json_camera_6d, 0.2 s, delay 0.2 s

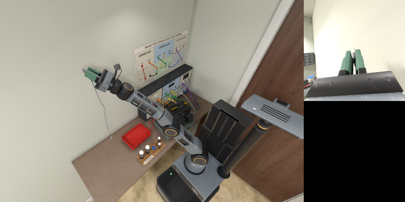R -289 -131 678, -81 -44 -39, 8 -74 67, 10. Base. Camera 1039, 1 -73 -68
{"arm": {"position": [-0.289, -0.131, 0.678], "rotation": [0.578, -0.508, -0.639, 0.084, -0.742, 0.665], "gripper": 0.010}, "base": [0.000, 0.000, 0.000]}

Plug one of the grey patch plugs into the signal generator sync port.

{"arm": {"position": [-0.289, -0.131, 0.678], "rotation": [0.578, -0.508, -0.639, 0.084, -0.742, 0.665], "gripper": 0.000}, "base": [0.000, 0.000, 0.000]}
